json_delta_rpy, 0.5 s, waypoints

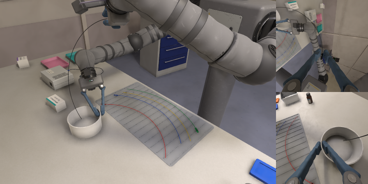R 679 -28 54, 4 73 -68, 100 -5 0, 2. L 614 -12 431, -13 -89 -44, -12 -43 90, 8. Camera 819 574 567, -39 -73 -56, -88 47 1

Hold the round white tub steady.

{"right": {"position": {"x": -0.1, "y": 0.0, "z": 0.1}, "rotation": {"roll": -0.1, "pitch": 0.0, "yaw": -0.1}, "grip": 0.00}, "left": {"position": {"x": -24.9, "y": 37.1, "z": -41.6}, "rotation": {"roll": 22.2, "pitch": -1.5, "yaw": 0.3}, "grip": 0.00}}
